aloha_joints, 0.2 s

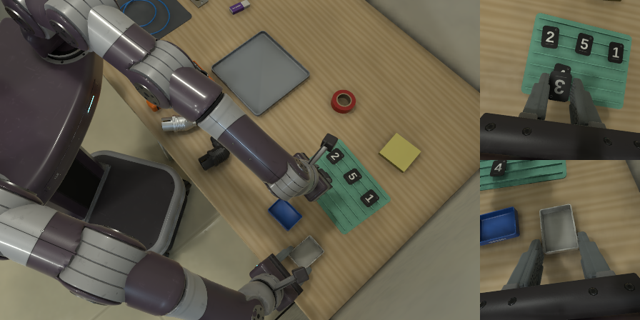R joints 7 72 9 61 75 40 58, 660 -118 24, 41 58 -70, 81 -58 0, 49. L joints -21 67 24 26 143 -55 91, 666 78 69, 36 39 -85, 77 -64 3, 31. Torso joints 709. Camera 557 -217 875, -9 33 -94, 97 26 0
[-0.358, 1.168, 0.427, 0.460, 2.504, -0.960, 1.586, 0.33, 0.114, 1.253, 0.156, 1.061, 1.309, 0.697, 1.009, 0.52, 0.709]

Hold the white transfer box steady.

[-0.373, 1.053, 0.547, 0.488, 2.356, -0.857, 1.689, 0.31, 0.113, 1.253, 0.156, 1.061, 1.308, 0.696, 1.010, 0.50, 0.709]
